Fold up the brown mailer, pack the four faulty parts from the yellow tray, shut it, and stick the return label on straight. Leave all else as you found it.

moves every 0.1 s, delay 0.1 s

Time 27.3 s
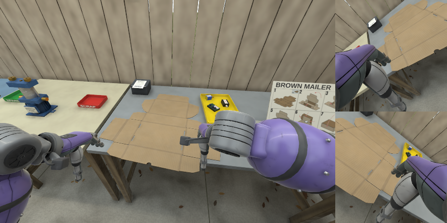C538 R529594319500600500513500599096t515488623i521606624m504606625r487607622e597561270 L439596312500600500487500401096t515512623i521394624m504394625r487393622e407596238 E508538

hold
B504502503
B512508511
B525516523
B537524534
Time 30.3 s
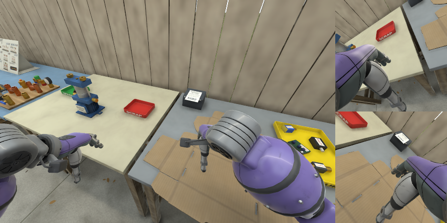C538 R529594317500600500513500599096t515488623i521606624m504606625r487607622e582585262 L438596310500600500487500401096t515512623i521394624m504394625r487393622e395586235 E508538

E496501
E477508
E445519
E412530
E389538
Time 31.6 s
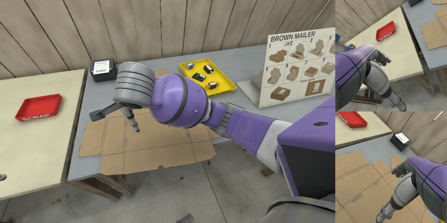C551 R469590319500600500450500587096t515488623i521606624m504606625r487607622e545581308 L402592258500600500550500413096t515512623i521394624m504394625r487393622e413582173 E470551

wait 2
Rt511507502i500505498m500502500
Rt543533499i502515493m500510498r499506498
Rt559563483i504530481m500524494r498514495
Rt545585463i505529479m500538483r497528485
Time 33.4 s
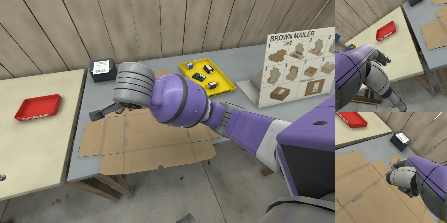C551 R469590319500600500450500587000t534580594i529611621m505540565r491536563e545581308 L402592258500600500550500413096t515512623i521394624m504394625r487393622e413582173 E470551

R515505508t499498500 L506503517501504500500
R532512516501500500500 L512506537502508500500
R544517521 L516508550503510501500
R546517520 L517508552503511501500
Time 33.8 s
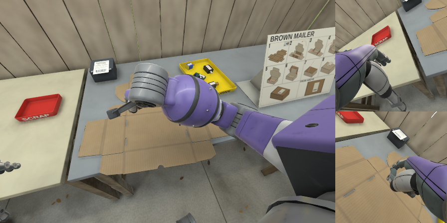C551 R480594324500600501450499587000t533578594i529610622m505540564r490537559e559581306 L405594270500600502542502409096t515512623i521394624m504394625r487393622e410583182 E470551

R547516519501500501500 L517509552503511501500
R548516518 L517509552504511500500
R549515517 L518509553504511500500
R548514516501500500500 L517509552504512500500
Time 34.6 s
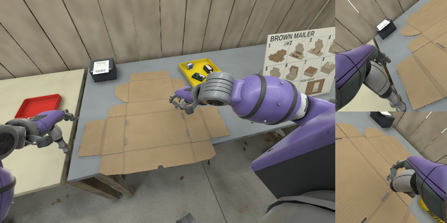C551 R520606338498600504451495587000t533578594i529610622m505540564r490537559e605556292 L420601313500599510511510401096t515512623i521394624m504394625r487393622e414588218 E470551

R542510512502501501500e519409508 L514508545503510500500
R537509510502500501500e500406519 L513507541503509500500
R537508509501500501500e491423514 L512507539503508500500
R540510508 L513508542503508500500
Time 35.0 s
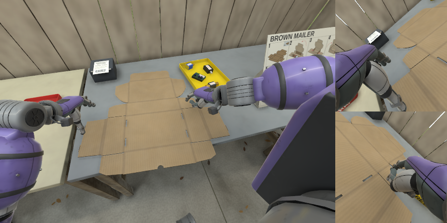C551 R536610343497600507451492587000t533578594i529610622m505540564r490537559e608521296 L425604331502599514498514401096t515512623i521394624m504394625r487393622e418585231 E470551

R545509510501501501500 L515508547503510501500
R535508507 L518509551504511501500
R516504503 L517509551504511500500e511477539
L511506535503507500500e506480527
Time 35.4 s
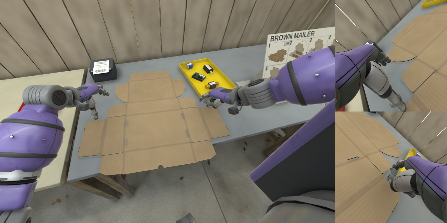C551 R549613346496600508452491587000t533578594i529610622m505540564r490537559e608514294 L432607352503598517483518403096t515512623i521394624m504394625r487393622e423578248 E470551

L502502514
hold
hold
R500509499 L501509499
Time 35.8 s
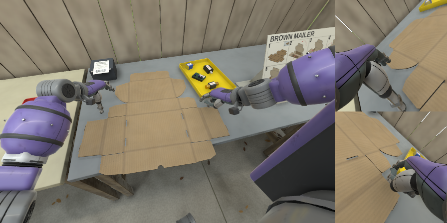C551 R549613346496600508452491587000t533578594i529610622m505540564r490537559e608514294 L433608355503598519481519404096t515512623i521394624m504394625r487393622e424576250 E470551

R500518499 L501518499
R500520499 L502521498
R499515499 L501515499
R500508499 L500508499
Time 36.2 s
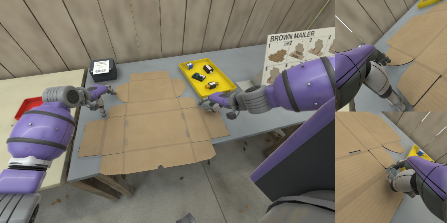C551 R549620345496600508452491587000t533578594i529610622m505540564r490537559e610521294 L433615355503598519481519404096t515512623i521394624m504394625r487393622e426578249 E470551

hold
hold
Ri501499500 L500503500
R500501499 L501503499
R497501496i501498500 L504502496
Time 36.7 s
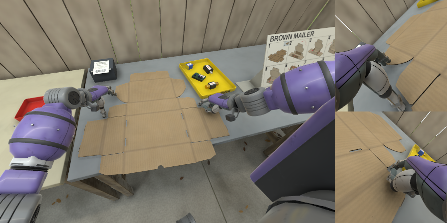C551 R549620345496600509452490587000t533578594i529611621m505540564r490537559e610522294 L433615355503598518481519404096t515512623i521394624m504394625r487393622e426578249 E470551

R494501491498499499500 L506502491
R495499486495497497500 L504502480500498499500
R497496483492496495500 L500502471500497500500t502501500
R497495481490496494500 L498502465500496500500
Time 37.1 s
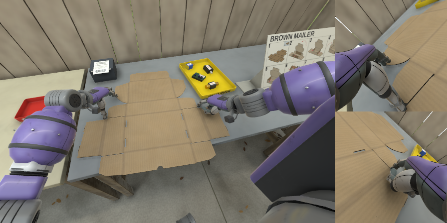C551 R547620342498600505450495587000t533578594i528612620m505540564r490537559e609520295 L435615349503598518483519403096t513512623i521394624m504394625r487393622e424583242 E470551

R497495481489496494500i501497502 L498502464500496499500t504501500
R497495481489496494500i501496502e486476512 L498502465500496499500
R497495482489495494500i501495502 L498502465500496500500t504501500
R497496483491496494500i501494502 L498502469500496500500
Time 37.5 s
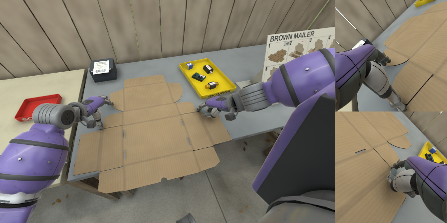C551 R546617334506599491446510584000t533578594i528613620m505540564r490537559e604511299 L434615335502598519487519403096t515512623i521394624m504394625r487393622e421588229 E470551

R498495487492497495500i502493502 L498500475500497500500
R501487494i502493503 L496491487
R503479502 L494481498
R503483505499499499500i500501500 L495482503t499501500
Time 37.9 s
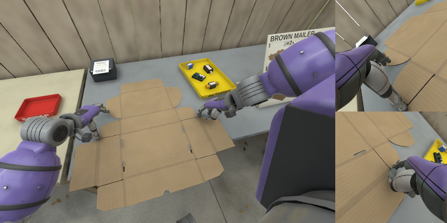C551 R546613330511598484444520581000t533578594i530606623m505540564r490537559e598501301 L433612327501598519491519402096t517512623i521394624m504394625r487393622e419589224 E470551

Ri499503499 L498492501t498500500
R501500500i499504498
L500500500
R499499501501499501500 L503500499
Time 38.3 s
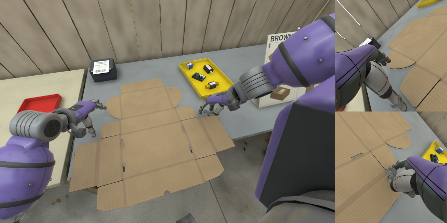C551 R547610331512598483444521580000t533578594i529609622m505540564r490537559e597498301 L432609328501598519491519402096t516513623i521394624m504394625r487393622e418588225 E470551

R497499506503495505500 L520501491498503500500
R496499511505490510500 L538502482497507500500
R495499513506488513500 L548502477496509501500
R495498513506487513500 L550502476496509501500
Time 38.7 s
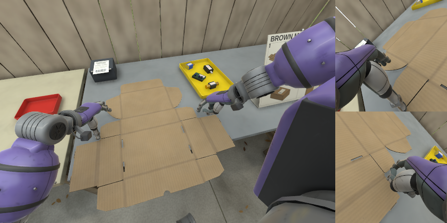C551 R545609334504599488435511575000t533578594i529610621m505540564r490537559e601502298 L442610323502599516485517403096t516512623i521394624m504394625r487393622e421591223 E470551

R494498513506487513500 L549502477496508501500
R494499514506487513500 L550502477496509501500
R494499514506488513500 L549502477496509501500
R495499514507487513500 L550502476495509501500
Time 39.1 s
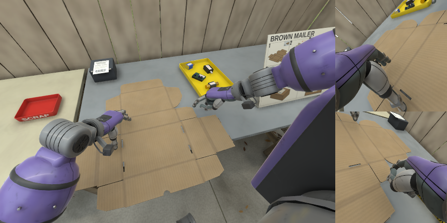C551 R542608340487599496422492562000t533578594i529610621m505540564r490537559e606509296 L463610313502599511472511405096t516512623i521394624m504394625r487393622e426594223 E470551

R495499514507487513500 L549502477495509501500
R494499514506487513500 L549502477496509501500
R494500514506488513500 L550503477496509501500
R494499514506488513500 L545502479496508501500
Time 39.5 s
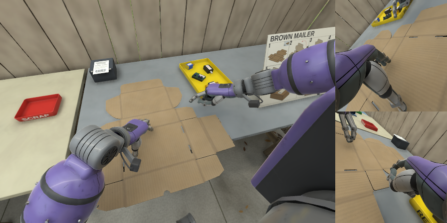C551 R539608346469595501415472545000t533578594i529610621m505540564r490537559e608519296 L483611303501600505460505408096t516512623i521394624m504394625r487393622e434597225 E470551

R494499515507487514500 L529501486497505500500
R495499515507487513500 L511500495
R496500515506488512500
R495500515506488512500 L500500500
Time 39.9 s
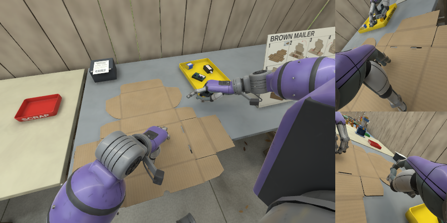C551 R536607352451587502416452525000t533578594i529610621m505540564r490537559e610544292 L493612298501600501455501411096t516512623i521394624m504394625r487393622e438598226 E470551

R494501514506487512500
R493501515506487513500
R493500515506487513500
R494500514506488512500
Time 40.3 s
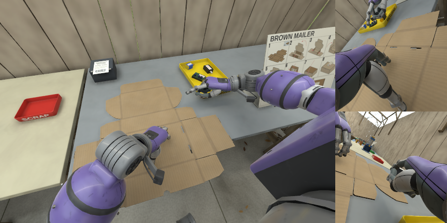C551 R533607358436577499423436506000t533578594i529610621m505540564r490537559e599562296 L493612298501600501455501411096t516512623i521394624m504394625r487393622e438598226 E470551

R496500508504492507500
R498500503
R500500500500500500500 L500500500
hold
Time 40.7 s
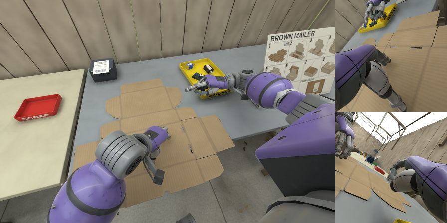C551 R532606361430571496429429496000t533578594i529610621m505540564r490537559e592566300 L493612298501600501455501411096t516512623i521394624m504394625r487393622e438598226 E470551

hold
hold
hold
Re496509496
Re492516494
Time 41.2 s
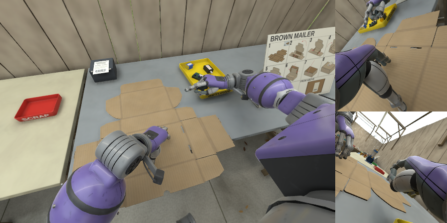C551 R532606361430571496429429496000t533578594i529610621m505540564r490537559e592567299 L493612298501600501455501411096t516512623i521394624m504394625r487393622e438598226 E470551

Re491518494
Re490516495
Re489515496
Re487515496
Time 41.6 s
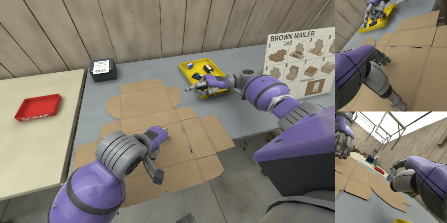C551 R532607361429571496429429496000t533578594i529610621m505540564r490537559e587574297 L493612298501600501455501411096t516512623i521394624m504394625r487393622e438598226 E470551

R500500500e486515497
Re490510498
hold
hold
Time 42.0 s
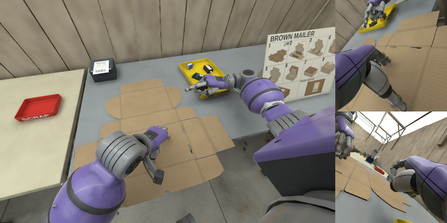C551 R532607361429571496429429496000t533578594i529610621m505540564r490537559e583578296 L493612298501600501455501411096t516512623i521394624m504394625r487393622e438598226 E470551

hold
R500500500 L500506500
L500511499
R501501499 L500514499
L501513498501500501500
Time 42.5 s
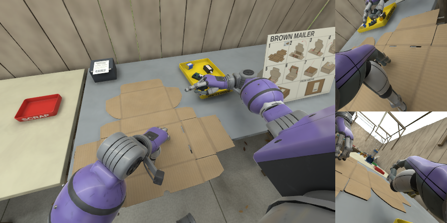C551 R532607361429571496429429496000t533578594i529610621m505540564r490537559e584578296 L493615298501600501455501411096t516512623i521394624m504394625r487393622e438599224 E470551

L501508498506500502500
L501504497511500503500
L500503496514500504500t500499500
L500504495516500505500
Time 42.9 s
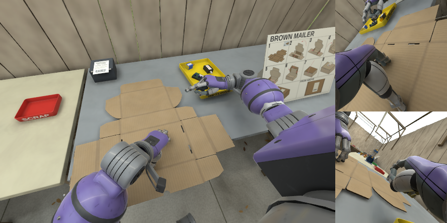C551 R532607361429571496429429496000t533578594i529610621m505540564r490537559e584578296 L494617298498599512455510411096t515514623i521394624m504394625r487393622e438600218 E470551

L500504495516500505500e494503475
L500505496516500504500t500498501
L500505496516500504500
L500506496516500504500t500497501
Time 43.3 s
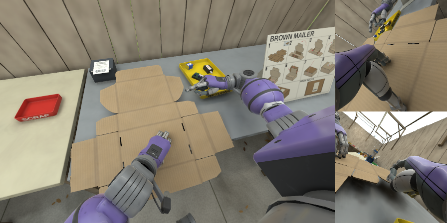C551 R532607361429571496429429496000t533578594i529610621m505540564r490537559e584578296 L494616297492594534454526415096t515514622i521394624m504393625r487393622e437601209 E470551

L500506497516501504500t501497501
L499506497514501504500
L499506499510500503500
R498501500500500501500 Lt501497501m501501501
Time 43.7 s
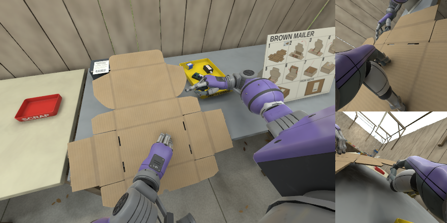C551 R532607361429571496429429496000t533578594i529610621m505540564r490537559e584578296 L494616296487585552452540422096t514513623i521394624m503392625r487393622e437602200 E470551

R487504498500500504500 Lm501502501
R476507497499500507500 Lt502497501
R470508496499500509500
R470508495500500509500 Lm501502501
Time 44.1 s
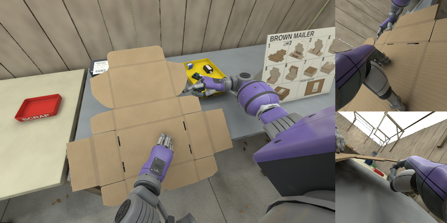C551 R525608360425566496434425497000t533578594i529610621m505540564r490537559e579582296 L494616296486583553452542423096t514513623i521394624m504393625r487393622e438602199 E470551

R472507495500500508500 L498505502498501500500t502496501
R477503495500500505500 L498505503496501499500m501503501
R489494495500500499500 L498505505490500497500t502496501
R500486494500499492500 L498505506485500496500t502496501
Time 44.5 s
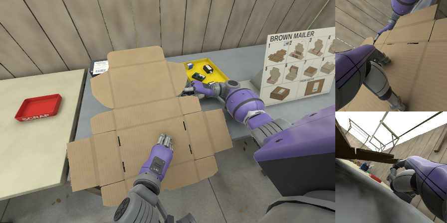C551 R515610357419559496441419497000t533578594i529610621m505540564r490537559e576586293 L494616296487586550452539421096t515513622i521394624m503392625r487393622e437602202 E470551

R506485493501499488500 L497505507481500495500t503495501
R506489491501498487500 L497505507480500495500m502503501
R507492489501498487500e519492493 L497507506479500496500t501497501e499495533
R507494487501498488500i501503499 L498507506478500496500t500498500
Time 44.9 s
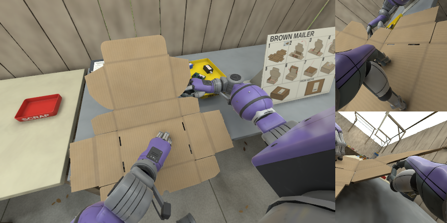C551 R517605354430571495429430495000t533578594i528608622m505540564r490537559e584582291 L494616297494595529454523414096t517509623i521394624m504394625r487393622e436601214 E470551

R507497484501499490500 L498508505477499496500t500499500
R507498482501499491500 L498508504478500497500t499499500m501502501
R507495477501496491500 L499507502486500499500m500502501
R506491473501493491500 L499506500493500500500
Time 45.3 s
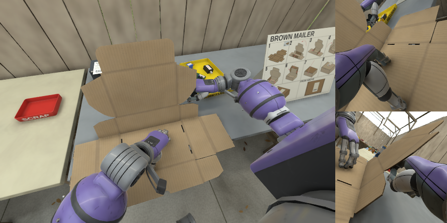C551 R520604347441581495419441492000t533578594i528610621m505540564r490537559e593579286 L494617298500600503455503411096t517510623i521394624m505394625r487393622e438599224 E470551

R506490471502492491500 L499506499t498498500
R506493472502493491500 Lm500502502
R506497474501494491500i500499500
R505499477501495493500t501501499
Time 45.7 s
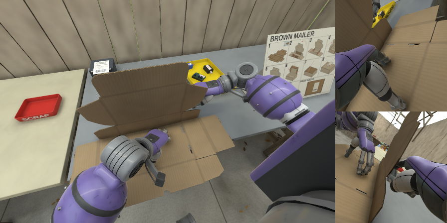C551 R523601335454588491413453483000t532577595i529611621m505540564r490537559e601572283 L494617298500600502455502411096t516509623i521394624m505394625r487393622e438599224 E470551

R503500486501497496500t501501499
Rt501501499
Lm499501501
hold
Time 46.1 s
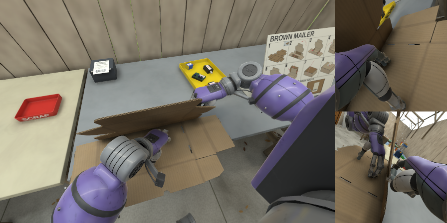C551 R525601330459591491412458479000t533578594i528610621m505540564r490537559e603571281 L494616298501600502455502411096t516508623i521394624m505394625r487393622e438599224 E470551

R500500500i500500501
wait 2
Ri501501500
Ri501499500
hold
R498501503501498496500
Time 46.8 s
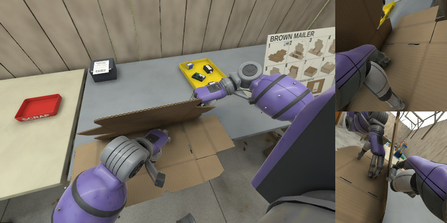C551 R525601330459590491412457479000t533578594i528610622m505540564r490537559e603571281 L494616298501600502455502411096t515508623i521394624m504394625r487393622e438599224 E470551

R496503508503494490500i501501499e494493520
R495504513504491486500
R494506514505490485500
R494511514503492489500i501499500 Lm499500501
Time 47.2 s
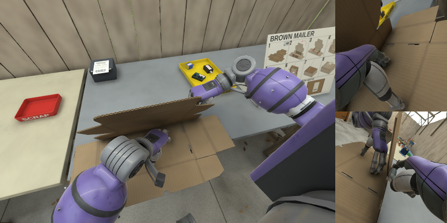C551 R524602334473596491409471470000t533579594i529611621m505540564r490537559e599567291 L494616298501600502455502411096t515508623i521394624m504394625r487393622e438599224 E470551

R494520514501495496500
R496525512499499505500i501498501
R500528509496502512500
R505523507495504516500i501497501
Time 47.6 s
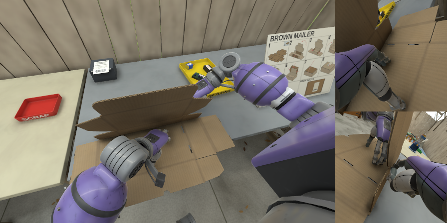C551 R522610339474596490411473465000t533579594i529611621m505540564r490537559e593572294 L494616298501600502455502411096t515508623i521394624m504394625r487393622e438599224 E470551

R509519506494506517500i501497501 Lt501500500
R515514508495508515500t500499501i501497501
R523510511497510512500i501498501
R528507513498509509500
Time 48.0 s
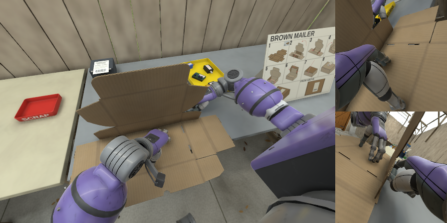C551 R525616342453587486416451476000t533579594i529609621m505540564r490537559e591577290 L494616298501600502455502411096t515508623i521394624m504394625r487393622e438599224 E470551

R530506514499506507500t500499501
R525501508500505503500
R518492495501507498500i501500500e519495481
R508485483501509493500
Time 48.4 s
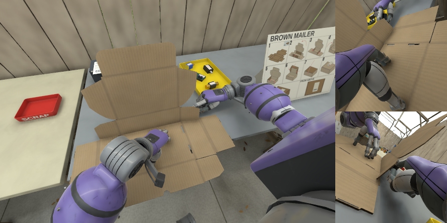C551 R536617346445583490418444485000t533578595i529608622m505540564r490537559e595576286 L494616298501600502454502411096t516508623i521394624m504394626r487393622e438599224 E470551

R499482478501511489500t500501500i501501500 Lm500499500
R489481479501511486500i501502499
R483482481500510484500i501503499
R477483483500509484500
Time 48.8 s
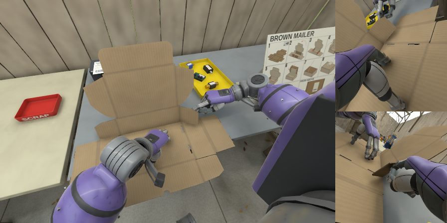C551 R535610338459591499409459498000t533578595i529607622m505540564r490537559e608567276 L494616298500600502455502411096t516508623i521394624m504394625r487393622e438599224 E470551

R473487486500509484500i501504498e513470509
R477491490500507487500e507475514
R488496495i501504498
hold
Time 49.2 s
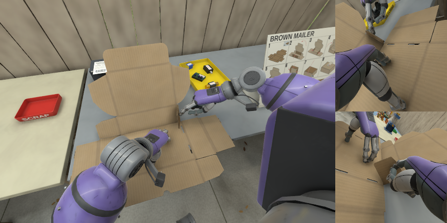C551 R527606333479598502403479508000t533578595i529609621m505540564r490537559e611557280 L494616298500600502455502411096t516508623i521394624m504394625r487393622e438599224 E470551

Ri500502500 Lm499500501
R500500501i500501500
hold
hold
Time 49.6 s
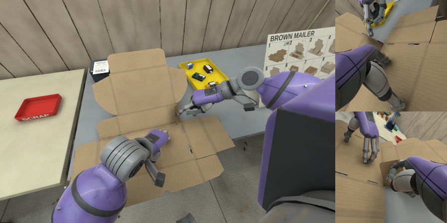C551 R527605333479598502403479508000t533578595i529611621m505540564r490537559e611558280 L494616298500600502455502411096t516508623i521394624m504394625r487393622e438599224 E470551

hold
R519507510500501502500
R537513517500502504500i499500500
R544515512500502505500 Lt499500500
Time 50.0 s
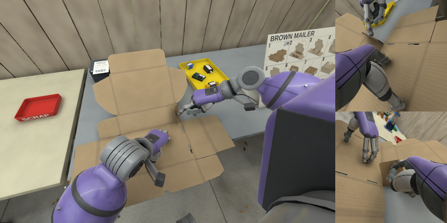C551 R532607335477597503403477509000t533578595i529611621m505540564r490537559e612560276 L494616298501600502455502411096t516508623i521394624m504393625r487393622e438599224 E470551

R539511499500502504500i499499500
R532507478 Lm499500501
R522503463500500501500 L496504500
R495501464501498504500 L479496505m499500502
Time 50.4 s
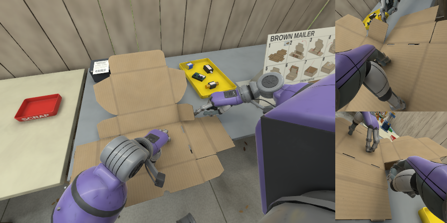C551 R546611331472596503405472512000t533578595i528610621m505540564r490537559e614564262 L494616298501600502455502411096t516508623i521394624m504394625r487393622e438599224 E470551

R466501473500495509500e493515485 L460487511497499501500t500501501
R450501480500494511500e488519499 L450480513498498500500t500503500m500501500
R448500481500494512500e487520503 L449479512499498500500t500503500
R449500479500494513500e484523503 L449478512500498501500m501500499
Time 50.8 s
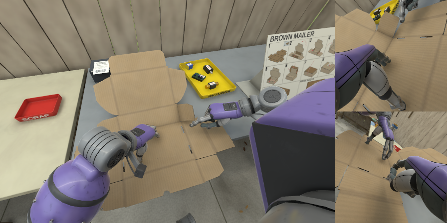C551 R533611320461592502408461505000t533578595i528610621m505540564r490537559e610571258 L478611301500600500456500410096t515510623i521394624m503394626r487393622e428594225 E470551

R448500480500493514500 L448478513500498501500
R449501481500494514500 L450479513500497500500
R450501480500494514500 L450479514499497500500
R449501479500494513500e471529500 L449479513499497500500
